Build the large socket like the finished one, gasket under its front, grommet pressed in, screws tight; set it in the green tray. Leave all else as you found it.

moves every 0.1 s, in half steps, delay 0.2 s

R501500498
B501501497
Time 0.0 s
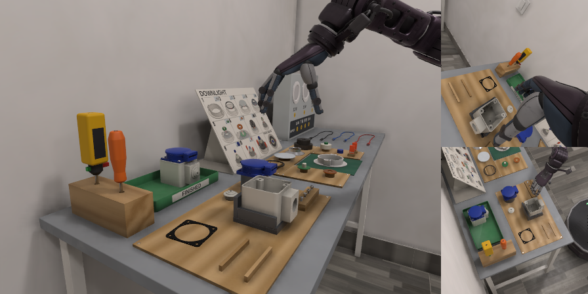C513 R532510380500600500402500521081t513490603i518589604m503590605r489590602l476588586e616478403

B503504488
B506507476
B509510464
B513514454
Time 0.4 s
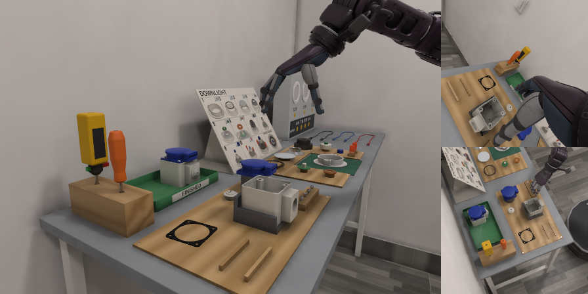C513 R534510382500600500403500525081t513490603i518589604m503590605r489590602l476588586e618478403

B515517444
B517518436
R499498497 B519520431
B521521427
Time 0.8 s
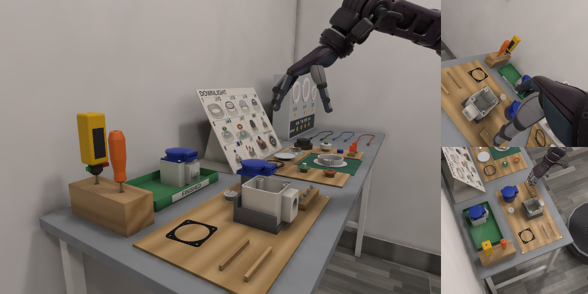C513 R543510392500600500408500540081t513490603i518589604m503590605r489590602l476588586e629478399

B521522424
B521522422
B521522423
B520520427
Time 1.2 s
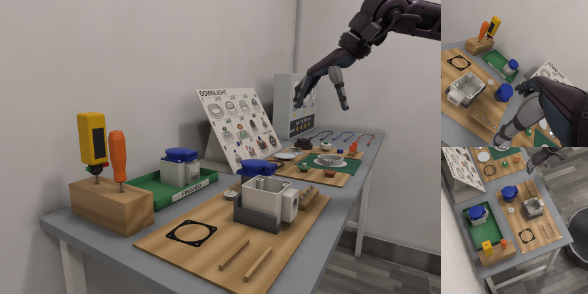C513 R557510404500600500420500560081t513490603i518589604m503590605r489590602l476588586e643478390

B518519433
B517517439
B514515449
B511512458
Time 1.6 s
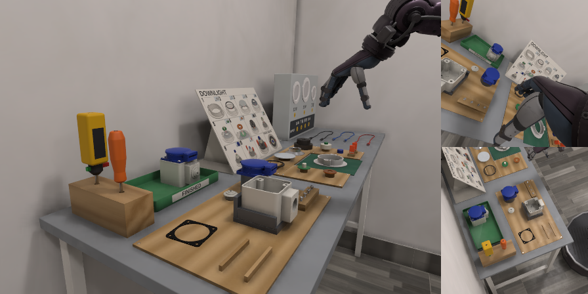C513 R573510411500600500434500575081t513490603i518589604m503590605r489590602l476588586e654478381

B508509468
B505506480
hold
hold
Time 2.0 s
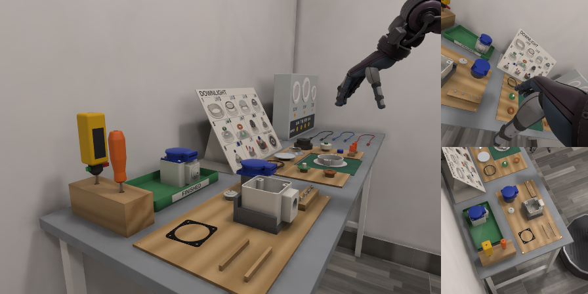C513 R581510414500600500442500581081t513490603i518589604m503590605r489590602l476588586e658478375

hold
hold
hold
hold
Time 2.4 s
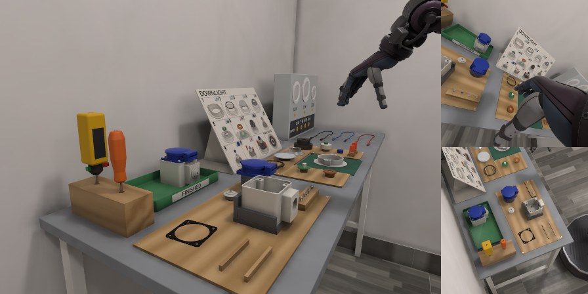C513 R581510413500600500442500581081t513490603i518589604m503590605r489590602l476588586e658478375

R495500496497500501500
R489502489493500506500
R478506479487500512500
R468508468477502519500
R457508457466502525500
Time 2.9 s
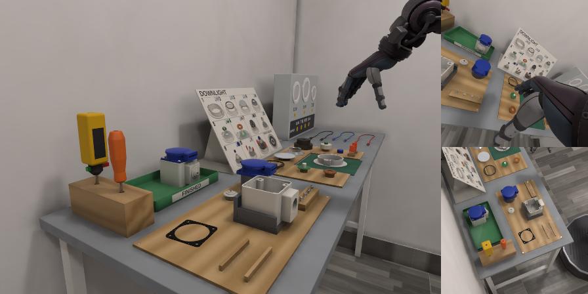C513 R579511411496600496442501581081t513490603i518589604m503590605r489590602l476588586e658478375

R448506447456504530500
R443500438447506535500
R437490430437510540500e494528515
R433478424425514543500e493534517
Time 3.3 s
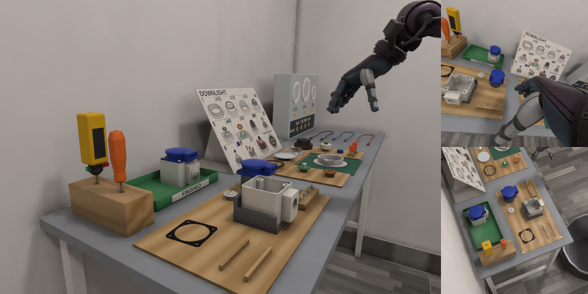C513 R568512401476592469443513581081t513490603i518589604m503590605r489590602l476588586e657480377

R433464424413518545500e491534516
R433448430402520545500e491534516
R439430443395524542500e491536516
R443416460383528540500
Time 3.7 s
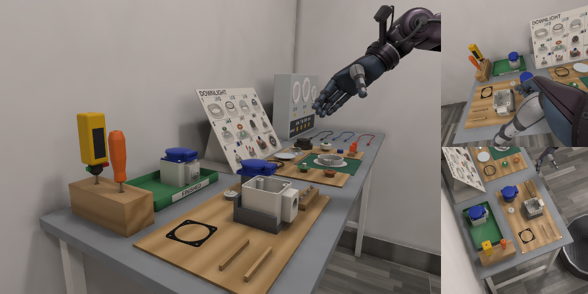C513 R554504385448551432444540573081t513490603i518589604m503590605r489590602l476588586e655486380

R449408482371530537500
R455406510360532533500
R460414540352534527500
R466432568344532520500
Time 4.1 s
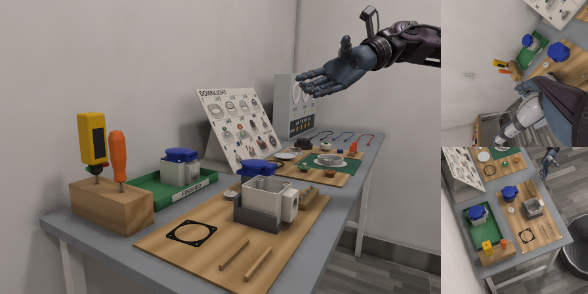C513 R543484381430473434440572534081t513490603i518589604m503590605r489590602l476588586e652493383

R473460590340530514500
R476494604333528509500
R477532607326528504500
R474570597327524498500
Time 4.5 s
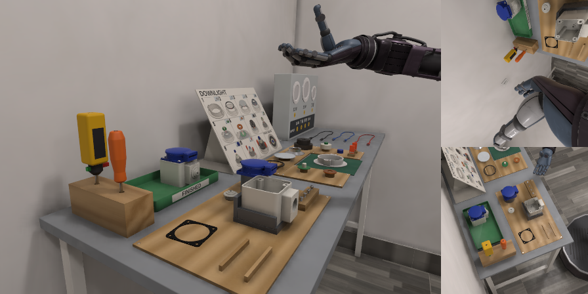C513 R537473401429430511432565466081t513490603i518589604m503590605r489590602l476588586e648499386

R465604577322520492500
R447630546318518488500
R433640506322518483500
R423632472337518478500
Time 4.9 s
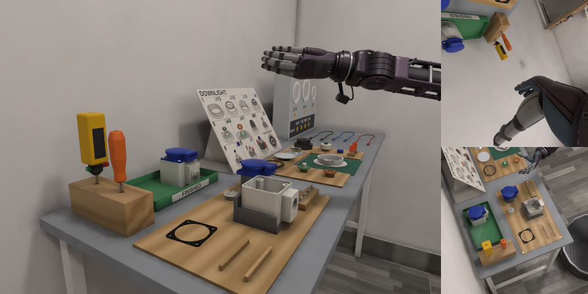C513 R531494419435494576424498435081t513490603i518589604m503590605r489590602l476588586e641505389

R423612446358520474500
R429590431380522472500
R437570426398526470500
R446556429413530470500
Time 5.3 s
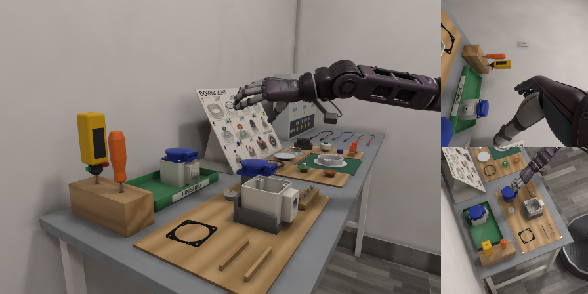C513 R516521410450573547413459473081t513490603i518589604m503590605r489590602l476588586e623508392

R456546433426534469500
R465536441439534469500
R474528447449534471500
R479522455458532475500
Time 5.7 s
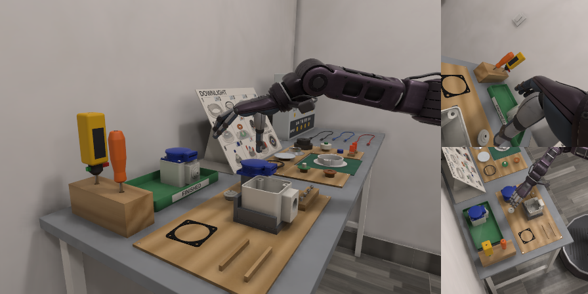C513 R508531396474596509404474512081t513490603i518589604m503590605r489590602l476588586e607508392

R485516462469528479500
R490512470477524482500
R494508478484518485500
R495504485491512490500
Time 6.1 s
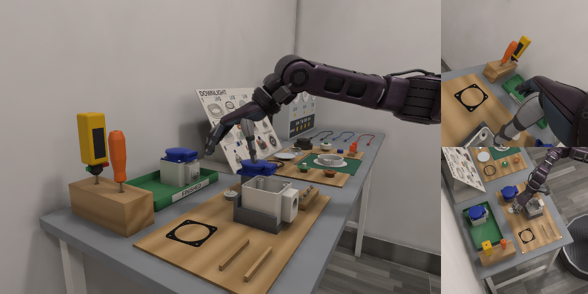C513 R505536388489599488407494536081t513490603i518589604m503590605r489590602l476588586e598507390

R497500490495506496500
hold
hold
hold
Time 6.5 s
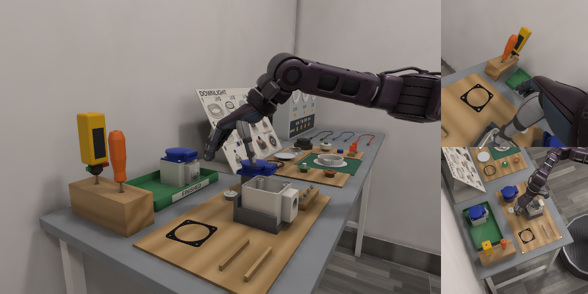C513 R505536386493598484409500541081t513490603i518589604m503590605r489590602l476588586e595506389

hold
hold
R498498495
hold
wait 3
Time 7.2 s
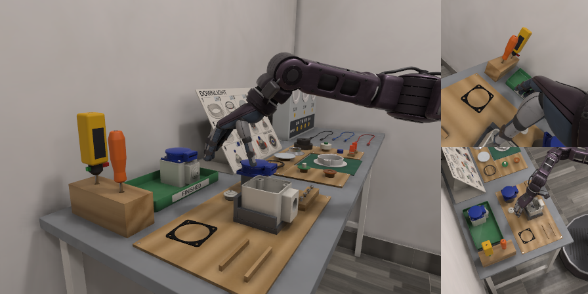C513 R504536386493598484409500541081t513490603i518589604m503590605r489590602l476588586e595506389

Ri499500500m500496500r500499500
Ri498500500m500476497r500485501l500495502
Ri496500500m501455480r500459492l502472506
Ri496500500m501456466r502448467l506450491
Rm501475463r502464458l506453466
Rr501487465l502476462
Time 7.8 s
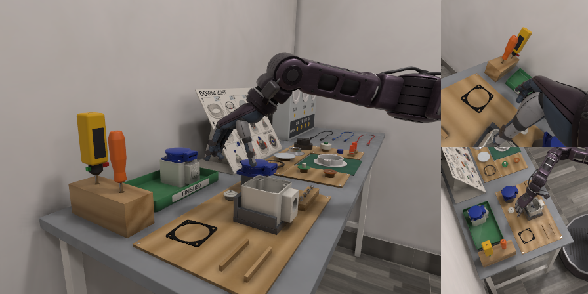C513 R504536386493598484409500541065t513490603i514589604m504545586r490547591l480557590e595506389

Rr501499484l501496477
Rl501502491
R498500495t500504501i500496501r500500498
R485502488503490499500t500509499i500490496r500500499
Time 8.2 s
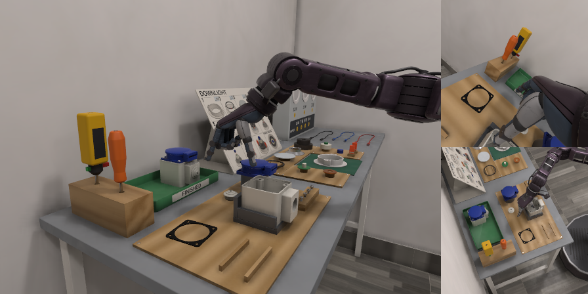C513 R504536386493598484409500541060t513489603i513588604m505537563r492534557l482532552e595506389

R470504477504480500500t500512494i500488491l500500499
R456506470509470499500t500513488i500490487
R451508466511464500500t500512488i500491489
R448508462511462500500t501512492i501490495
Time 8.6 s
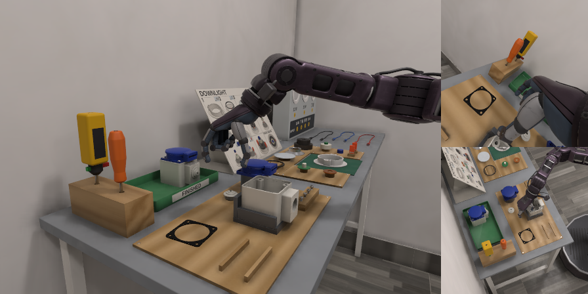C513 R499537383495599486405499530039t513504598i513572597m505537563r492534556l482533550e590506387

R448508462509462499500t501511497i501489499
R448514464509462499500t500504499i500497499m500500499
R448524464509464499500t500510497i501491496m500500498r500500498l500500498
R452540468508466501500t500501500i500498500m500499500r500500499l501500500
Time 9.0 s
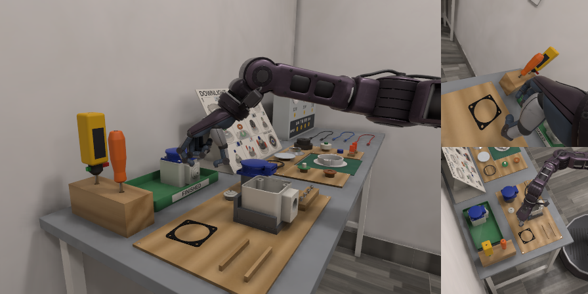C513 R489539376499600492400499504021t514516591i514561592m505537563r492534556l482533550e579508381

R458554470508470501500r500500501l500500501
R465564475508474501500t500499501i500500501m500500501r500500501l500500501
R468568477506476500500t501509497i502490496m500500498r500500499l500500499e466524465
R473564481506480500500t500501500i500501500m500501500r499500500l500500499e468518468
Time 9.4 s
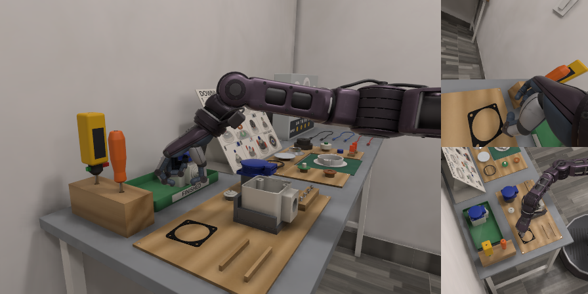C513 R480549371500600497402499482017t514518591i514559591m505536563r492534556l482533550e569513374

R479558483504484500500r500500501l501500500e469516469
R487536489504490500500m500500501r500500501l500500501
R494514493
hold
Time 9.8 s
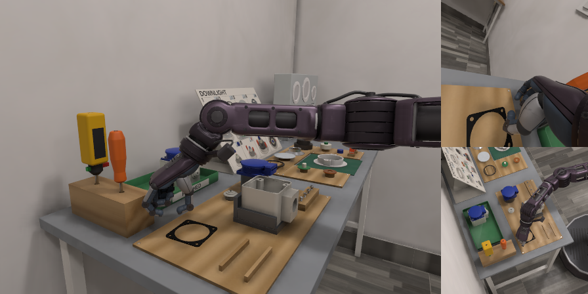C513 R476560368500600500404500471016t514520590i514559591m505537562r492534556l482533550e563516368

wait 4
R500498500
hold
hold
hold
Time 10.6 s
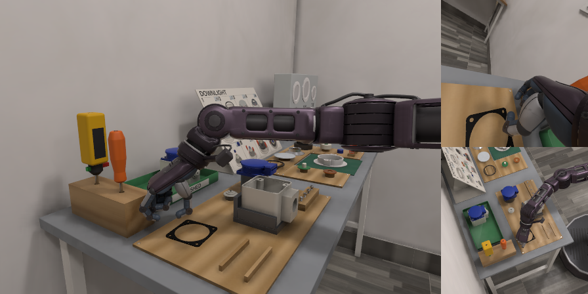C513 R476561368500600500404500470016t514519591i514559591m505537562r492534556l482533550e563516368

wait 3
R503520499
R503538499
R503540499498498499500
R501528498
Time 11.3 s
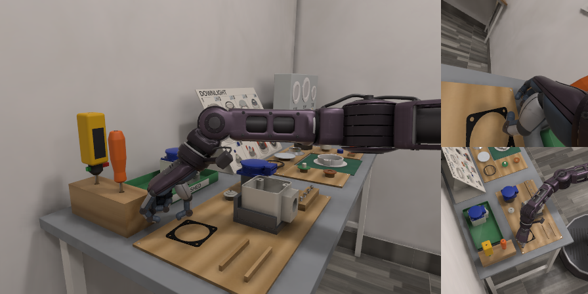C513 R476564368500600500404500470016t514519591i514559591m505537562r492534556l482533550e563518368

R501522498
R501518498
R501510498
hold
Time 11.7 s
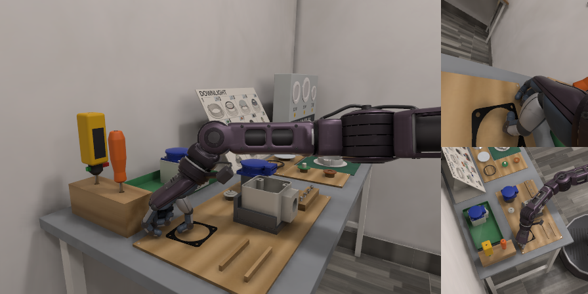C513 R476569368501600499405500470016t514519591i514559591m505537562r492534556l482533550e562521366

hold
R501502498t501505500i501496501
hold
Ri500496501
Ri500495501
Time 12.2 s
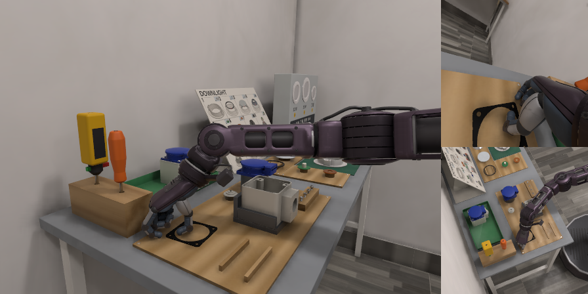C513 R476570368500600499405500470012t514523591i515557591m505537562r492534556l482533550e562522366

Rt500501500
Rt499497500i500495500
Ri500495500
Rt500500499i500499500
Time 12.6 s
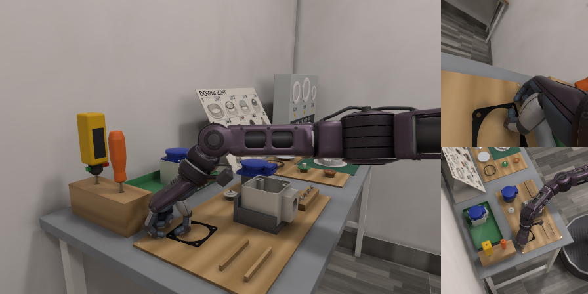C513 R476570368500600499405500470008t514524591i515552591m505536562r492534556l482533550e562522366

Rt500504499i500498499m500500499r500500499l500500499
Rt501507498i501497498m500500497r500500497l501500498
Ri501495498
Rt501507497i501493497m500500497r500500497l501500498
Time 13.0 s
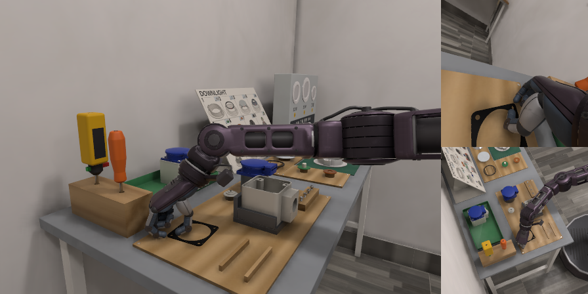C513 R476570368500600499405500470008t514524590i515551591m505536561r492534555l482533549e562522366

Rm500500497l501500498
Rr500500498
Rm500500497r500500498l500500498
hold
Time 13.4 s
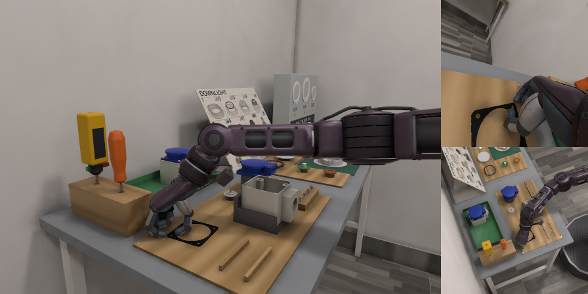C513 R476570368500600499405500470008t515524591i515552591m505536557r492534551l483533547e562522366

R501494498i501493497m500500498r500500498l500500498
R501486498m500500498r500500498
R501474498
R503466499
R506444500t499506497m500501499r500501499l500501499e512466518
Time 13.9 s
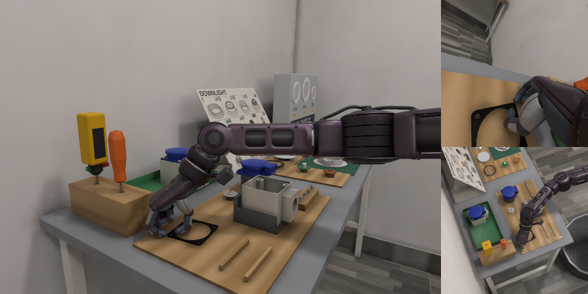C513 R476568368501600499405500469007t515524591i515551591m505537554r492533549l482533545e563520367

R512424503e514446525
R519404507e521436528
R528398511499502502500e532440534
R552416521498504506500t500506497r499501499l500501499
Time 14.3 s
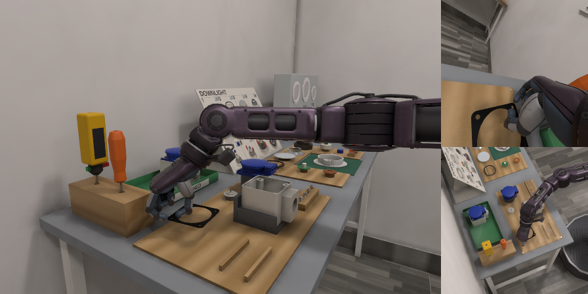C513 R478556369500600500405500470008t514524591i515552592m505537553r492534548l482534544e565511371

R578442531497506507500
R598470541496506509500
R605490544496508509500
R601502542496508509500
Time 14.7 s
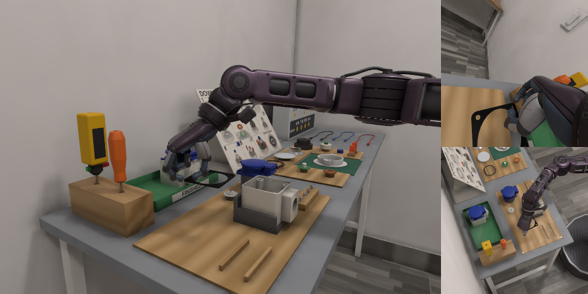C513 R489541374496600499404496473008t514524591i515552592m505538553r491535547l482535543e581506383

R592506539496508509500
R571510528
R547510517499502504500
R521506506
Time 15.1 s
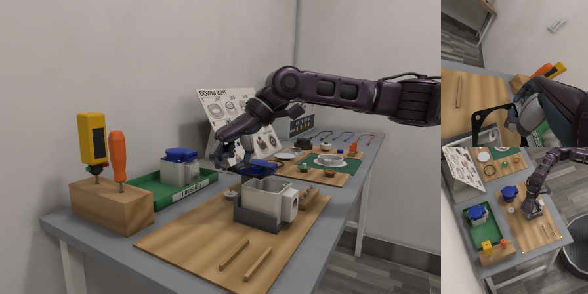C513 R508541382489599497403489478008t514524591i515552592m505538553r491535547l482535543e602510391

hold
hold
hold
hold
